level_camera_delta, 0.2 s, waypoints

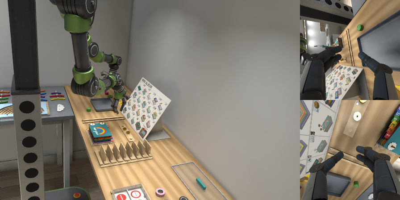R -114 726 1488, 1 100 -2, -58 -1 -81, 30, tips 0 -24 145, 12 23 147, -12 23 147. L -245 683 1756, -20 50 -84, 4 86 50, 40, tips 0 29 146, 12 -28 147, -12 -28 147. Base. Camera 1629, 5 39 92, 99 -12 0

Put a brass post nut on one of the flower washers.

R503499493501500500501t500500500i500501500m500501500 L503496492501500500501t500499500i500501500m500501500 B500452499
